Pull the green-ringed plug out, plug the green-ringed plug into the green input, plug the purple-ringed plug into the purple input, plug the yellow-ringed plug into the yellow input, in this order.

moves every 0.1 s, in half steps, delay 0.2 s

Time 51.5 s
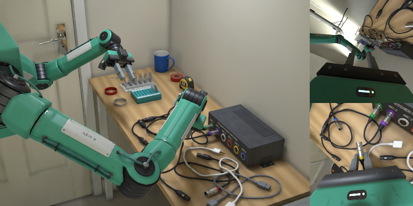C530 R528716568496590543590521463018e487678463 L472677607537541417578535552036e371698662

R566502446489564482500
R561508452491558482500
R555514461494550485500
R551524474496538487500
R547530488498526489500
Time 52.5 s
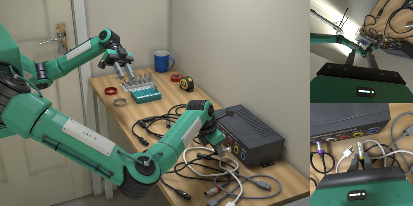C530 R558725551539591516539500408018e487678464 L472676607537541417578535552036e371698662

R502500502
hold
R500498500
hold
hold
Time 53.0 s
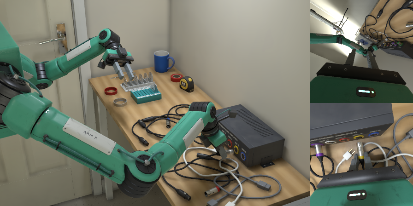C530 R560726552539591516539500408018e487678466 L472676607537541417578535552036e371698662

hold
R502496500
R506494501
R510494504
R511494504498502498500
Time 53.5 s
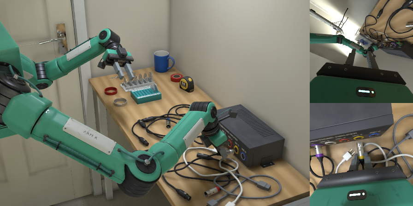C530 R560726552539591516539500408018e487678466 L472676607537541417578535552036e371698662

R511494504
R510496502
R506496503
R508498503
hold
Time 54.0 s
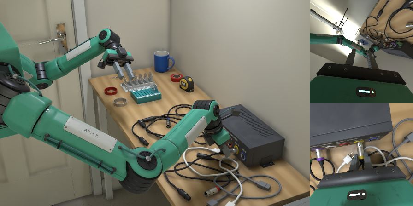C530 R563725553540591515538499408018e488677468 L472676607537541417578535552036e371698662

L500500500
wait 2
R506496501
R504496501
R504494501
hold
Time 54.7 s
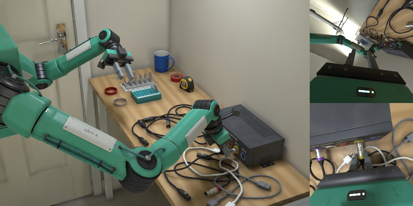C530 R563725553539591515538498408018e488677469 L472676607537541417578535552036e371698662

R502492500
hold
hold
R498494500
R498494500
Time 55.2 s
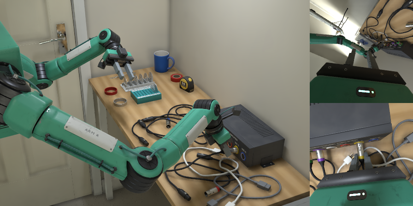C530 R563725554540590515538499408018e488677469 L472676607537541417578535552036e371698662

R500494500
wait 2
R502496500
R506496503
R508496503
R508496503
R510496504
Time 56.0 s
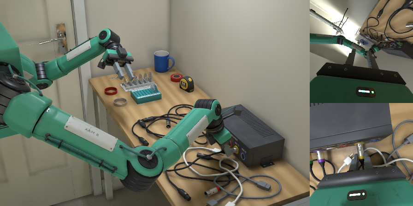C530 R564725554539591515538499408018e489677470 L472676607537541417578535552036e371698662

hold
R511496504
hold
R513496504
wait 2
R513496504503500496500
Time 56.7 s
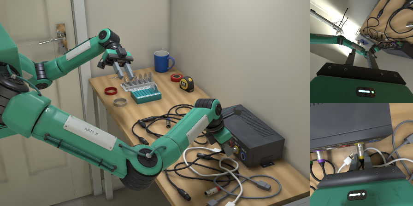C530 R564725554539591514539498408018e489677471 L472676606537541417578535552036e371698662

hold
hold
hold
R511496504
hold
hold
hold
hold
R513496506
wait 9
R515496507
hold
hold
hold
hold
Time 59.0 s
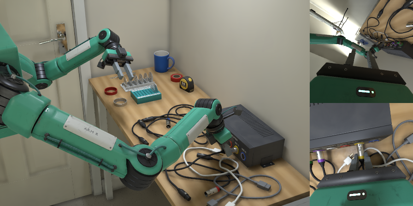C530 R564725554538591515539498408018e489677471 L472676606537541417578535552036e371698662

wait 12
R511496504
R506496503
R502496500
R500496500
hold
hold
R500496502503500496500
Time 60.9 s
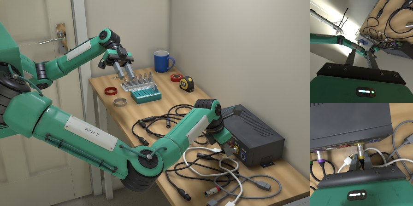C530 R564725554539591515539499408018e489677470 L472676607537541417578535552036e371698662

R500498502503500492500 L498498500
R502500500506500489500
R502500500506498489500
R504500501504498490500
R504498503504500490500
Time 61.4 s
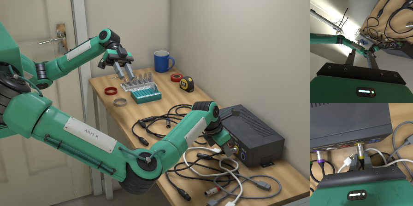C530 R564726554544588518539499408018e488678468 L472676607537541417578535552036e371698662

hold
hold
R502496500
hold
R500496500
hold
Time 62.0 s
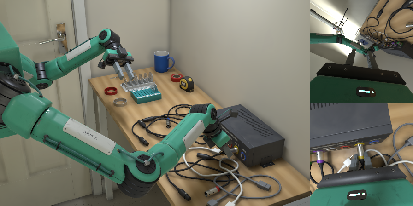C530 R565726554547586519539499408018e487679466 L472676607537541417578535552036e371698662

hold
R502496500
R506496503
R508496503
R508496503
R510496504
R510496504
R510496504
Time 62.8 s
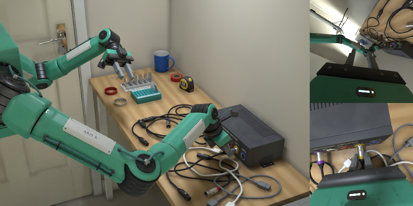C530 R566726554547586519539499408018e487679467 L472676607537541417578535552036e371698662

R511496504
hold
R511496504
hold
hold
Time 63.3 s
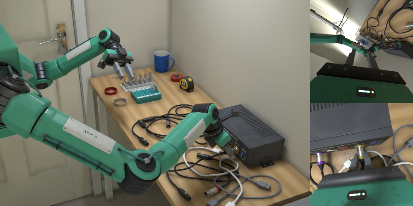C530 R566726555547586519539499408018e487679468 L472676607537541417578535552036e371698662

hold
R502496500
R498496500
R496496499
hold
hold
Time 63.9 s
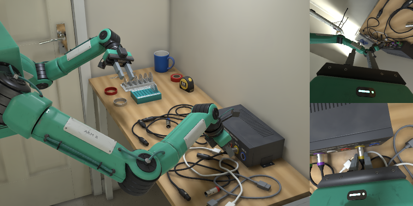C530 R567726555548586519539499408018e487679468 L472676607537541417578535552036e371698662

hold
R494496499
R492494497
hold
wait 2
R494494499500500500516
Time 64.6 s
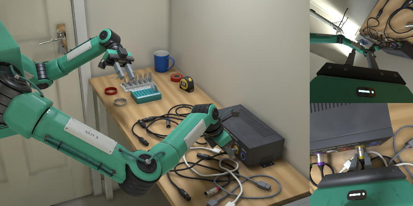C530 R567726555548586520539499408018e487679467 L472676607537541417578535552036e371698662

hold
R494490497
R492486497
R485472493
R475456490 L498498500
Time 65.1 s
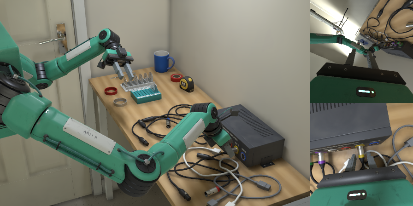C530 R566725554548586520539499408034e487679467 L472676607537541417578535552036e371698662

R466440486498500502500
R460428483497500504500
R458418483499500506500
R457418480499500506500
R458426483499500508500
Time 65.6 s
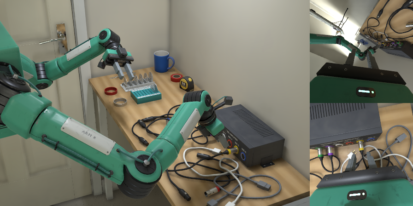C530 R558711551547586519539499408034e488675461 L472676607537541417578535552036e371698662

R466434486
R475454492497500504500
R485472493497500504500
R492484497
R494492497
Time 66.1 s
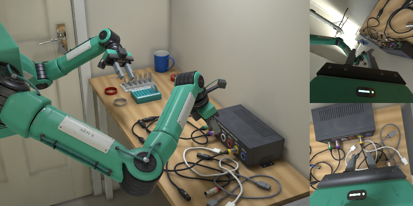C530 R550695548543589518539499408034e489669456 L472676607537541417578535552036e371698662

hold
hold
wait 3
R500498502
hold
R500498502
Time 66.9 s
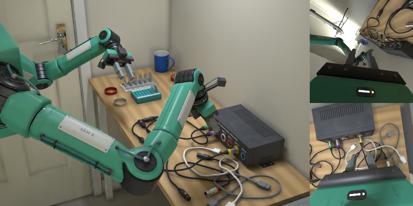C530 R549694547542589517539500408034e489668456 L472676607537541417578535552036e371698662

hold
hold
hold
hold
hold
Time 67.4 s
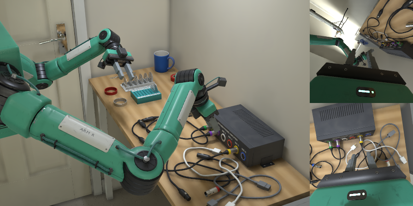C530 R549694548542589517539500408034e490668456 L472676607537541417578535552036e371698662

hold
hold
hold
hold
hold
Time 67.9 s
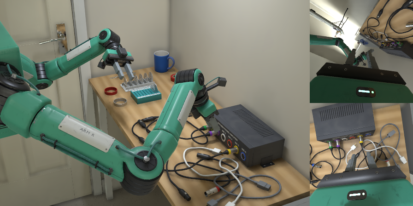C530 R549694548542589517539500408034e490668456 L472676607537541417578535552036e371698662

done
